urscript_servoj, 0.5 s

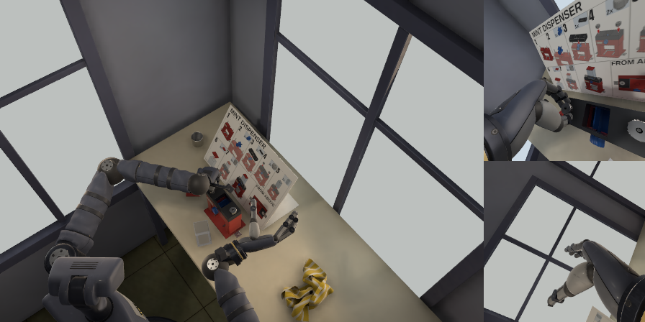R joints 139 51 -105 126 -152 85 7, 544 -204 553, 89 39 23, 40 -92 0, 96, tips 15 -12 123, 21 106 124, 4 106 125, -13 107 122, -28 104 102. L joints 98 27 -90 91 60 -96 92, 623 133 171, 0 0 -100, -85 -52 0, 19, tips 15 -30 124, 24 -64 125, 6 -63 124, -10 -40 62, -21 -39 56. Torso joints 664. Base. Camera 68 -523 1686, 40 36 -84, 67 -74 0
servoj([2.4311, 0.8956, -1.8367, 2.2013, -2.6521, 1.4857, 0.1143]) # right
rq_move(0) # right
set_thumb([0.015, -0.012, 0.123]) # right
set_index([0.021, 0.106, 0.124]) # right
set_middle([0.004, 0.106, 0.125]) # right
set_ring([-0.013, 0.107, 0.122]) # right
set_little([-0.028, 0.104, 0.102]) # right
servoj([1.7017, 0.4789, -1.5666, 1.5814, 1.0411, -1.6715, 1.5992]) # left
rq_move(205) # left
set_thumb([0.015, -0.030, 0.124]) # left
set_index([0.024, -0.064, 0.125]) # left
set_middle([0.006, -0.063, 0.124]) # left
set_ring([-0.010, -0.040, 0.062]) # left
set_little([-0.021, -0.039, 0.056]) # left
set_torso([0.664])
set_base([0.000, 0.000, 0.0000])

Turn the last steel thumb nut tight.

servoj([2.4304, 0.8995, -1.8378, 2.2051, -2.6545, 1.4858, 0.1156]) # right
servoj([1.6602, 0.6953, -1.5116, 1.6404, 1.2707, -1.1560, 0.6642]) # left
rq_move(244) # left
set_thumb([0.016, -0.042, 0.121]) # left
set_index([0.023, -0.057, 0.123]) # left
set_middle([0.006, -0.060, 0.123]) # left
set_ring([-0.010, -0.041, 0.057]) # left
set_little([-0.021, -0.040, 0.052]) # left
set_torso([0.665])
set_base([0.000, 0.000, -0.0001])
